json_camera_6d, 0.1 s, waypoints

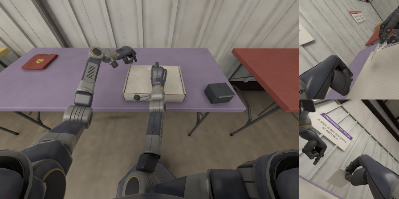R 31 -173 605, 3 -57 82, 2 -82 -57, 0, tips 15 42 124, 24 52 126, 6 54 125, -10 43 56, -22 42 51. L -93 -249 688, 44 21 87, -63 77 13, 0, tips 23 -44 81, 17 -48 125, 6 -43 74, -10 -40 66, -22 -39 60. Base. Camera 559, 0 -61 -79
{"right": {"position": [0.031, -0.173, 0.605], "rotation": [-0.999, -0.032, 0.016, 0.017, -0.823, -0.567], "gripper": 0.000, "thumb": [0.015, 0.042, 0.124], "index": [0.024, 0.052, 0.126], "middle": [0.006, 0.054, 0.125], "ring": [-0.010, 0.043, 0.056], "little": [-0.022, 0.042, 0.051]}, "left": {"position": [-0.093, -0.249, 0.688], "rotation": [0.640, 0.609, -0.469, -0.629, 0.765, 0.135], "gripper": 0.000, "thumb": [0.023, -0.044, 0.081], "index": [0.017, -0.048, 0.125], "middle": [0.006, -0.043, 0.074], "ring": [-0.010, -0.040, 0.066], "little": [-0.022, -0.039, 0.060]}, "base": [0.000, 0.000, 0.000]}

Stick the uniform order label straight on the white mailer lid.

{"right": {"position": [0.031, -0.171, 0.611], "rotation": [-1.000, -0.020, 0.014, 0.008, -0.822, -0.569], "gripper": 0.000, "thumb": [0.018, 0.052, 0.121], "index": [0.022, 0.045, 0.123], "middle": [0.006, 0.049, 0.123], "ring": [-0.010, 0.042, 0.056], "little": [-0.021, 0.041, 0.051]}, "left": {"position": [-0.092, -0.249, 0.687], "rotation": [0.652, 0.599, -0.465, -0.622, 0.773, 0.124], "gripper": 0.000, "thumb": [0.023, -0.045, 0.081], "index": [0.017, -0.048, 0.125], "middle": [0.006, -0.043, 0.074], "ring": [-0.010, -0.040, 0.066], "little": [-0.023, -0.039, 0.059]}, "base": [0.000, 0.000, 0.000]}
